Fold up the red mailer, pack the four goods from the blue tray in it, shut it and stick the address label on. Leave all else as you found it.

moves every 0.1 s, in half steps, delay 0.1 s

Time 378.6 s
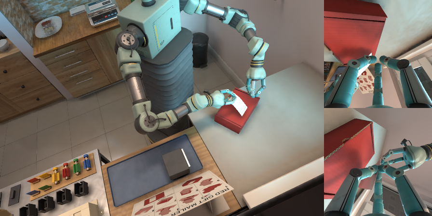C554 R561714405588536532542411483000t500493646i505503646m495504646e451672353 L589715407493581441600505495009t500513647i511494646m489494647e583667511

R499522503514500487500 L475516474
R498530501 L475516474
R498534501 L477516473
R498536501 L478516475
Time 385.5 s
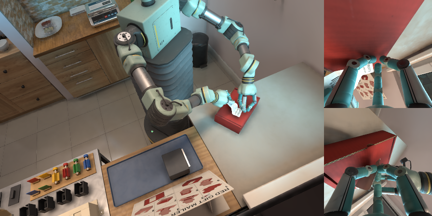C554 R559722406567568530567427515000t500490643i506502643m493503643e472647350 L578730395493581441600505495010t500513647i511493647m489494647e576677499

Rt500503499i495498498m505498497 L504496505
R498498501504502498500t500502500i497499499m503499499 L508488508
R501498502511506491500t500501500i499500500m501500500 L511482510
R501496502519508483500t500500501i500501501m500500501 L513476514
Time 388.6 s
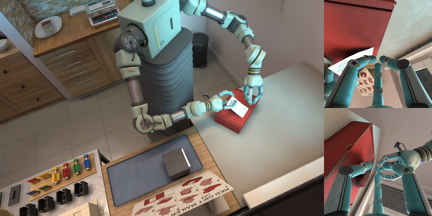C554 R561720406590526534535410474036t500472646i521512646m478512647e444686362 L585721400493581441600505495010t500513647i512493646m489494647e580671505

R497502503 L485506485
R497502503 L485506485
R497502503t500501500i501500500 L485506487
Rt500503500 L485506487
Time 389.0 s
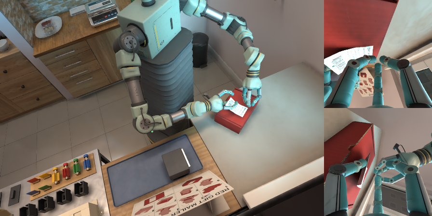C554 R561720406590526534535410474049t500462646i525515646m474515647e444687362 L583723397493581441600505495010t500513647i512493646m489494647e579672502

R499502503t500504500 L485506487
R499502503t500505501 L485506485
Rt500505501 L485508487
Rt500504501 L483514486
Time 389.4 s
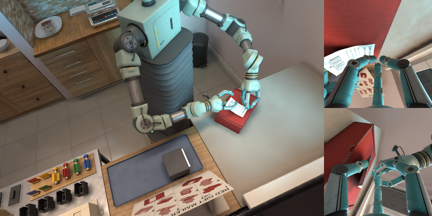C554 R561721406590526534535410474046t500467646i526515646m474515647e444687363 L581724395493581441600505495010t500513647i512493646m489494647e578673500

Rt500503500 L484520487
R498498501t500502500 L484524489
L490526491
L491526495
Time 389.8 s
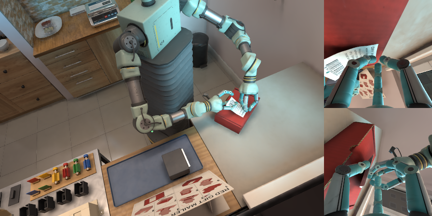C554 R561721406590526534535410474044t500471647i526515646m474515647e444687363 L579728393493581442600505495010t500513647i512493646m489494647e577675498

L494524496
L496518500
hold
hold
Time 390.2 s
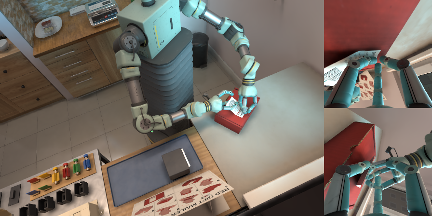C554 R561721406590526534535410474044t500471647i526515646m474515647e444687363 L578731392493581441600505495008t500513647i508494645m489494647e575677497

R499498503 Li505499503
hold
Rt500499500 Li507499503
Li508499504
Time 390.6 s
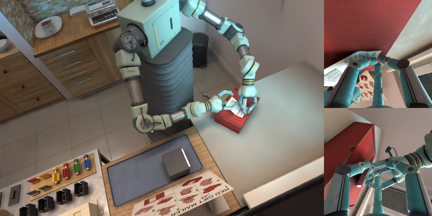C554 R561721406590526534535410474044t500471647i526515646m474515647e444687363 L578731392493581441600505495007t500513647i507494645m489494647e575677496

R493498505
R489498509 Li509499504
R486500513 Li510498504
R483498516 Li511498504
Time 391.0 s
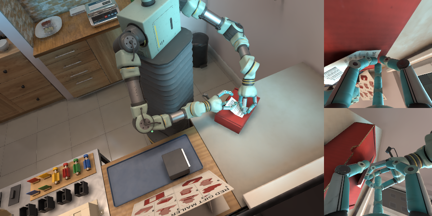C554 R560722406590526534535410475045t500469647i526515646m474515647e443688363 L578731392493581441600505495007t500513647i507494645m489494647e575677496

R479498518t500502499 L498504501500500500500i511498505
R478496519 Li512499505
hold
R490496511t500502499 L501506502i512500504
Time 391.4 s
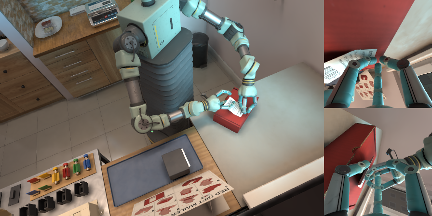C554 R558722408591526534535410475045t500469647i526515646m474515647e441689364 L578731392493581441600505495008t500513647i509493646m489494647e575677496

Li513500504
Li514500504
hold
L500506504i515499505
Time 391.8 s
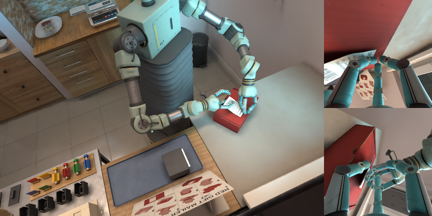C554 R558722409591526534535410474044t500470646i526515646m474515647e441689364 L578731392493581441600505495008t500513647i509494646m489494647e575677496

Li515499505
R499498503 L500504504i516499505
R502498499 L500502504
R507500495 Li516498505
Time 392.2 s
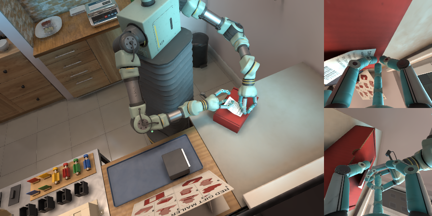C554 R557722409590526534535410474044t500471646i526515646m474515647e440689364 L578731391493580441600505495008t500513647i510494646m489494647e575677496

R508500494t500499500 L502498506t500504500i520496504m496498500
L501488506503500501500t500512500i528490503m489494500
L499476507503500503500t500512500i530489502m489494500
L492476508507500512500i528489501m492495500
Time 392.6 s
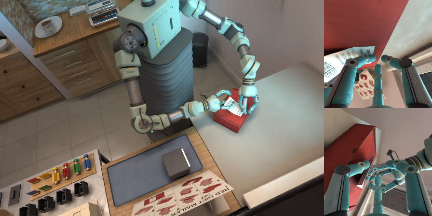C554 R558722408590526534535410474044t500470646i526515646m474515647e441689364 L578729391493581441600506495024t500520647i519491647m483491646e575676496

L486482508511500519500i521491500
L483488507514500527500
L483492505515500529500i507497501
L485498505514500527500i501500501
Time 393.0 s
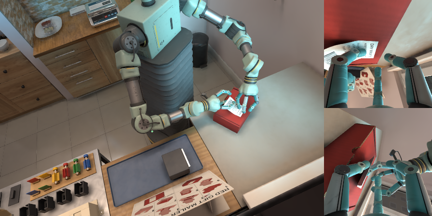C554 R559722408590526534535410474045t500470646i526515646m474515647e442689364 L576727392485583446599516496047t500526647i540483647m478487646e577673495

L486504504511500521500i491502501
L491510504i484504499
L493516505503502507500i484504499
L497518503
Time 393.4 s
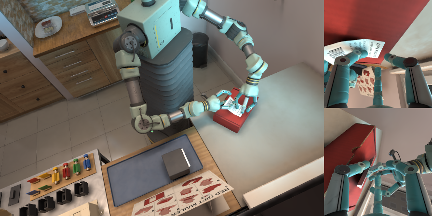C554 R559722408590526534535410474045t500470646i526515646m474515647e441689364 L574728393476584451596526497041t500526647i530484648m478487646e576672491

L497518503
L498512501
Li499501500
L496510502t500502501
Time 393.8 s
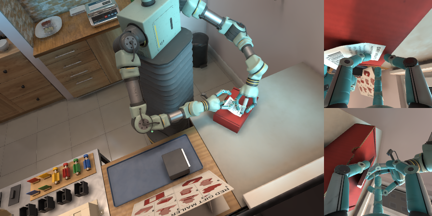C554 R558722408590526534535410474045t500470646i526515646m474515647e441689364 L575730393475583451596527497035t500524646i523486647m478487646e576673491

Lt500503501
hold
Lt500504502i501502500
hold
Lt500505502
hold
Lt500506503
R500498500 Li502502500
R499500498 Lt500507503
hold
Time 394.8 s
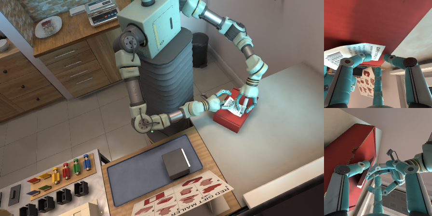C554 R558722408590526534535410474045t500470646i526515646m474515647e442689364 L575730393475583451596527497034t500524646i522487646m478487646e576673491

Lt500508502
R500498500 Lt500508503
Lt500509503i502500501
hold
Lt500509503
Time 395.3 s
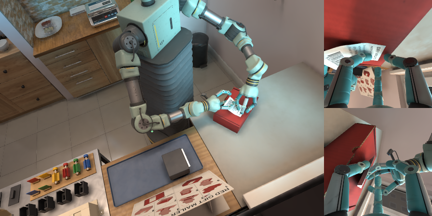C554 R559722408590526534535410474045t500470646i526515646m474515647e442689364 L575730393475583451596527497034t500524646i522488646m478487646e576673491

R500498500504500505500 Li502499501
R500500500513500516500 Lt500510503
R502502499522500525500
R502504499527500532500 Li502498501
R501504497528500534500 Lt500510503
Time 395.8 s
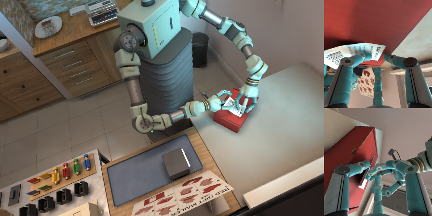C554 R559723408588530536542415468045t500470646i526515646m474515647e444686361 L574730393475583451596527497034t500525646i522488646m478487646e576673491

R503504497529500536500 Lt500511503i503498501
R499504498528500534500
R494504502525500533500
R490506507524500531500
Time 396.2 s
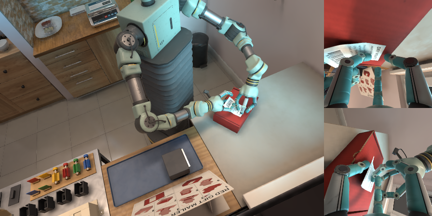C554 R559724408582539542556430456045t500470646i526515646m474515647e451676355 L574730393475583451596527497035t500525646i522487647m478487646e576673491

R487506510524500529500 Lt500512503
R489504509519500524500 Lt500512504
R492502506
hold
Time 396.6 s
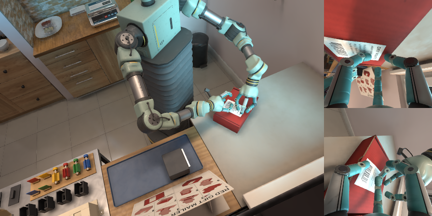C554 R557725409576546547565445448045t500470646i526515646m474515647e456668352 L574730393475583451596527497035t500525646i523487647m478487646e576673491

hold
Li502499500
Lt500512503
hold
R500492500498500501500t500507500i493496500m508496500 L496502502i501500500
R500480500493496499500t500511500i490494500m511494500 L497486503
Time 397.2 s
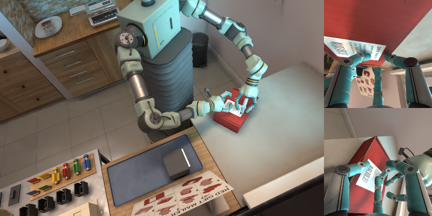C554 R557725409575547547566447448045t500470646i526515646m474515647e458666351 L574730393475583451596527497036t500525646i524486647m478487646e576673491

R504474498482492499500t500511500i490494500m511494500 L501474513t500501501i498501499m502501499
R507480497468486497500t500510501i491495500m505497500 L509470526t500494498i493504497m507504497
R511488495456482495500t500504501i495498500m505497500 L515472544t500485495i488507495m511507495
R511494495451478493500t500504500i496498500 L519482559t500483493i483509492m516509492
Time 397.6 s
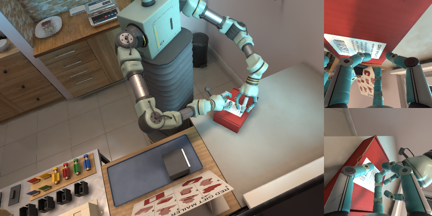C554 R557723408573550546568443454021t500482646i516509647m484509647e459662350 L575728394475584451596527497035t500527647i522487646m480488645e577672492

R511496495447478495500t500505498i494496497m508495497e556442499 L522490567t500501501i502499502m497498502
R512498493447478495500t500501499i499499499m501499499e560438502 L524496570t500503502i504498503m496498503
R514500492447478495500t500501500i500500501 L524498570t500501501i502499502m498499502
R515500489447478495500t500499501i502501501m498501501 L525500572t500503502i504498503m496498503
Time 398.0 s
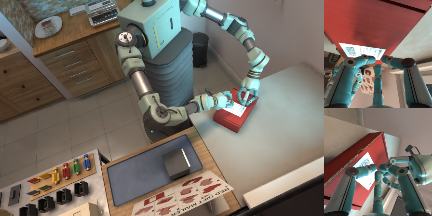C554 R559723407570559540570431479009t500487646i510506645m490506646e467654349 L578726403475583451596527497020t500519645i515491644m485491644e580671501

R520500485450480496500i501501501 L524502570t500501501i502499501m498499501
R530504478458482494500 L523504568t500498500i497501500m502501500
R538506468470488496500 L518508557t500501501i501499501m498499501
R545510463481492497500 L512516538
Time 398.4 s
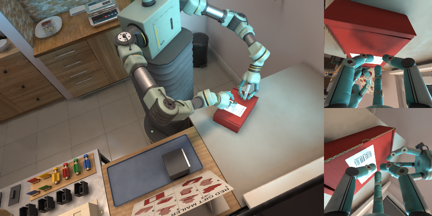C554 R562724405568566531568427505012t500486647i512507647m488507646e475646351 L582726414475583451596527497022t500520646i517490645m484491645e581671511

R548510460491496500500 L505522522
R549510457 L500528511t500501500
R544512461 L500524504
R537514469
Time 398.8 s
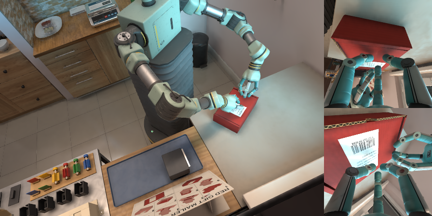C554 R570726399567568528567427514012t500486647i512507647m488507646e481643354 L584729419474583451596528497025t500521647i518489647m482490646e581672515

R522520480
R510522489
R496520502
R480512515 Lt500503502
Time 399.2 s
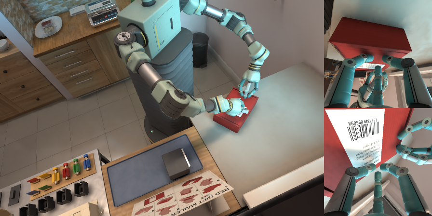C554 R575729395567568528568428514012t500486647i512507647m488507646e485643356 L585731419475583450596527496024t500519646i518489647m482490646e580673515

R467506525
R458502534 Lt500504502
R455500537t500496501
R453500538 Lt500505502
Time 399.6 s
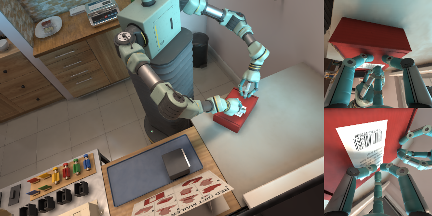C554 R571730397568568528567427514010t500489645i512507647m488507646e482646355 L585731419475583450596527496024t500519646i518489647m482490646e580673515

R453500538t500495502
R453500538 Lt500506502
R453500538
R453500538t500495502e478520494
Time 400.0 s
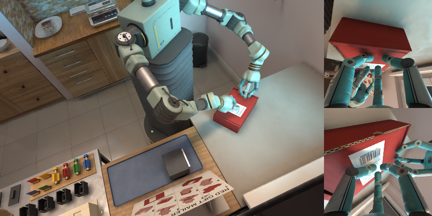C554 R565730402568568528567427514011t500488646i512507647m488507646e477650353 L585731419475583450596527496024t500519646i518489647m482490646e580673515

R455500533e480514494 Lt500506503
R457500525t500495502 Lt500507503
R459500511
R462500493
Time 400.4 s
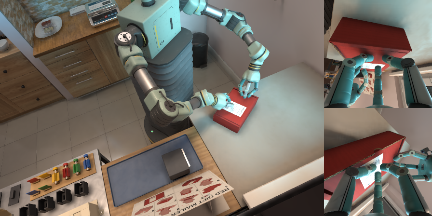C554 R558730408568568528567427514012t500487646i512507647m488507646e474653352 L584730419475583450596527496025t500520646i518489647m482490646e580673515

R469500479t500495502
R477500468 Lt500508503
R495500463t500495502
R517500460
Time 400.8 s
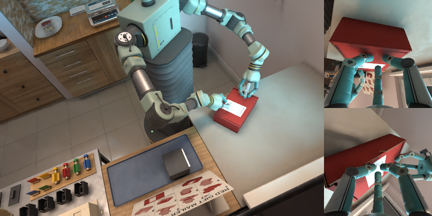C554 R553730406568568528567427514012t500486646i512507647m488507646e469653350 L584730419475583450596527496025t500520646i518489647m482490646e580673515

R535500456 Lt500508503
R547500453
R552500453t500495503 Lt500508503
R554500453
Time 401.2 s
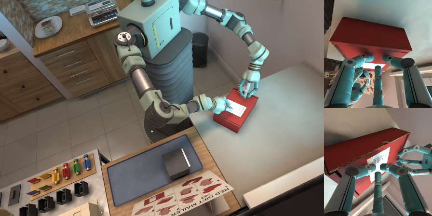C554 R557730400568568529567427513012t500486646i512507647m488507646e470650350 L584730419475583450596527496025t500520646i518489647m482490646e580673515

R554502453 Lt500509503
R556502454
R555502456t500493502
R553502462
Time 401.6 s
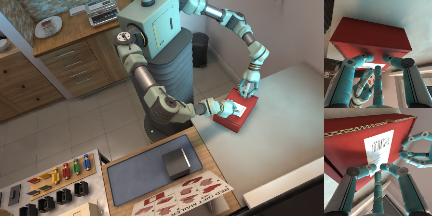C554 R565730393567568529567427513011t500488647i512507647m488507646e476646351 L584730419475583450596527496025t500521647i518489647m482490646e580673515

R550502478
R545502502t500492503
R540502522t500491503
R539504535 Lt500509503
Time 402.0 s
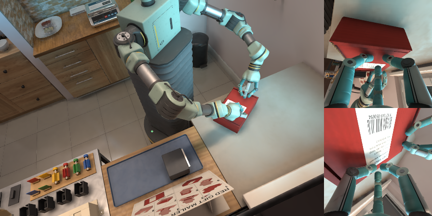C554 R572730389567568528568428514011t500488646i512507647m488507646e483643355 L584730419475583450596527496025t500521647i518489647m482490646e580673515

R539504544t500491504
R538504547
R523504549t500491504
R500504550
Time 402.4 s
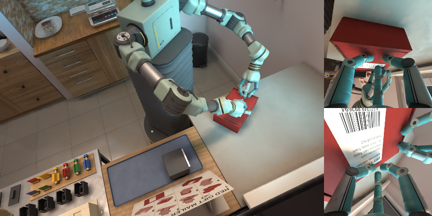C554 R578730394568568528567428514012t500487646i512507647m488507646e488644359 L584730419475583450596527496025t500521647i518489647m482490646e580673515

R476506550t500490504 Lt500510503
R456506550
R446506547e472526486
R442506547
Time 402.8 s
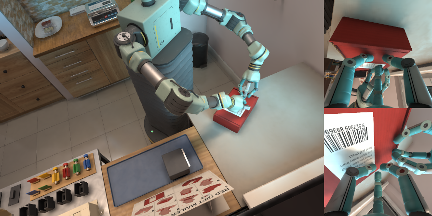C554 R578730401568568528567427514012t500487647i512507647m488507646e488646359 L584730419475583450596527496025t500521646i518489647m482490646e580673515

R441504545
R442504547t500490503
R442504547
R442504547 Lt500509502
